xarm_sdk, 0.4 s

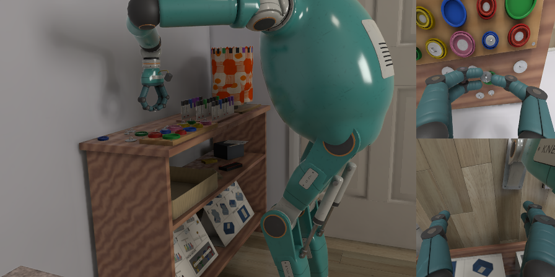R 107 -233 265, 0 1 -100, -3 100 1, 126, tips 0 -75 146, 12 74 147, -12 74 147. L 474 253 809, 0 1 -100, 6 100 1, 12, tips 0 17 130, 12 -12 131, -12 -13 130. Base. Camera -443 1325 995, 53 -82 -20, -84 -54 -3
right.set_servo_cartesian([107.4, -232.5, 265.3, 179.6, -0.2, -178.3])
right.set_gripper_position(850)
right.move_thumb(0.0, -74.9, 145.6)
right.move_index(11.5, 73.7, 146.7)
right.move_middle(-11.5, 73.7, 146.7)
left.set_servo_cartesian([473.7, 252.6, 809.3, 179.7, 0.1, 176.5])
left.set_gripper_position(82)
left.move_thumb(0.0, 17.0, 130.0)
left.move_index(11.5, -12.2, 130.7)
left.move_middle(-11.5, -12.6, 130.5)
base.move(0.0, 0.0, 0.0)

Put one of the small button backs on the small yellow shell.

right.set_servo_cartesian([107.6, -232.6, 265.1, 179.6, -0.1, -178.3])
right.move_index(11.5, 73.6, 146.8)
right.move_middle(-11.5, 73.6, 146.8)
left.set_servo_cartesian([419.7, 183.2, 793.3, 180.2, -0.1, 162.8])
left.set_gripper_position(0)
left.move_thumb(0.0, 11.6, 127.3)
left.move_index(11.5, -7.8, 128.6)
left.move_middle(-11.5, -8.1, 128.7)
base.move(-0.1, -0.1, 0.0)
